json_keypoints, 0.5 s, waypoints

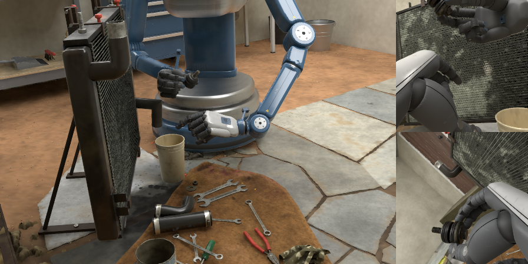R 615 77 485, 55 83 1, 82 -54 20, 44, tips 21 34 176, 34 99 177, 9 98 177, -14 61 79, -31 59 72. L 615 73 268, -2 -85 -53, -49 47 -74, 71, tips 22 -4 177, 22 -130 178, 9 -62 106, -14 -57 94, -31 -56 85. Camera 2071 504 942, -88 -24 -40, -24 97 -6
{"right": {"points": [548.2, -22.5, 484.2, 588.8, 94.7, 478.8, 640.6, 60.1, 491.3], "thumb": [21.2, 33.7, 176.5], "index": [33.7, 99.0, 177.4], "middle": [8.9, 98.2, 177.4], "ring": [-14.2, 60.9, 79.3], "little": [-31.0, 59.2, 72.3]}, "left": {"points": [617.7, 175.4, 331.0, 592.8, 94.9, 234.3, 636.9, 52.1, 301.2], "thumb": [21.6, -3.6, 176.9], "index": [21.6, -129.6, 178.0], "middle": [8.9, -61.9, 105.6], "ring": [-13.7, -57.4, 93.5], "little": [-30.5, -55.9, 84.8]}}

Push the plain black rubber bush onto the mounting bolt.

{"right": {"points": [551.4, -16.3, 476.2, 589.0, 100.1, 480.0, 629.8, 76.5, 491.8], "thumb": [26.9, 73.8, 163.5], "index": [30.3, 76.5, 170.7], "middle": [8.7, 80.3, 171.3], "ring": [-14.4, 61.3, 78.7], "little": [-30.2, 58.8, 72.9]}, "left": {"points": [617.7, 110.9, 302.8, 602.3, 91.6, 181.2, 621.0, 36.0, 203.9], "thumb": [21.5, -22.3, 172.4], "index": [21.5, -108.4, 169.5], "middle": [8.9, -61.9, 105.5], "little": [-30.2, -55.8, 84.6]}}
